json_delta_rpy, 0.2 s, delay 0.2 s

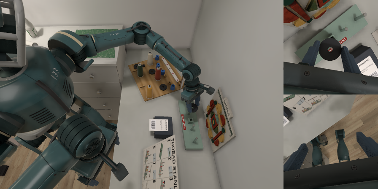R 399 -99 374, 0 0 -100, 0 -100 0, 110. L 605 324 159, 30 -15 -94, -44 -90 0, 48. Base. Camera 553 -143 858, -26 51 -82, 91 41 -4

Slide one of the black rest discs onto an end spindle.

{"left": {"position": {"x": 18.3, "y": -39.5, "z": -8.5}, "rotation": {"roll": -0.2, "pitch": -0.2, "yaw": -0.9}, "grip": 0.40}}
